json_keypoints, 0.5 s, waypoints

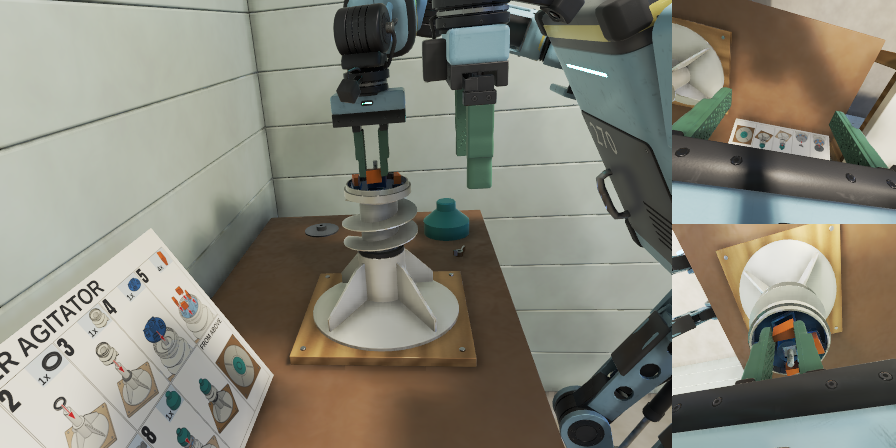R 465 -24 298, -1 1 -100, 100 0 -1, 23. L 341 265 380, 0 0 -100, 0 100 0, 110. Base. Camera 394 762 507, 17 -92 -36, -99 -14 -9
{"right": {"points": [465.7, -24.8, 417.9, 443.1, -23.8, 298.1, 486.1, -23.7, 297.7]}, "left": {"points": [341.3, 265.0, 499.9, 341.3, 329.8, 379.8, 341.4, 199.8, 380.0]}, "base": [0.0, 0.0, 0.000]}

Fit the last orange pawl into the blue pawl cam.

{"right": {"points": [465.5, -25.0, 406.2, 454.5, -24.1, 286.3, 474.5, -24.0, 286.2]}, "left": {"points": [341.6, 264.8, 500.1, 341.7, 329.9, 380.1, 341.9, 199.9, 380.0]}, "base": [0.3, -0.5, 0.000]}
